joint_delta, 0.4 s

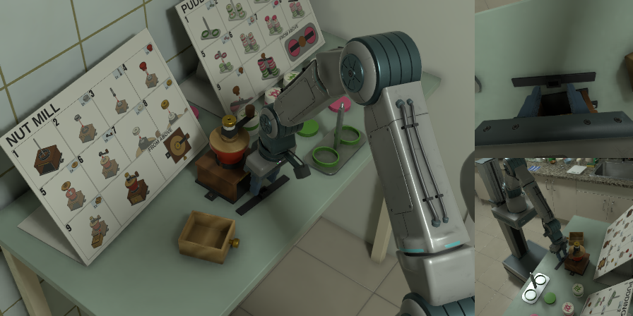R joints 25 44 10 102 -7 23 -15, 599 -155 40, 21 1 -98, -5 100 0, 43. Torso joints 545. Camera -113 550 1095, 54 -47 -70, -67 -74 -1

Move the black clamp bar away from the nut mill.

R498521495499498480500500
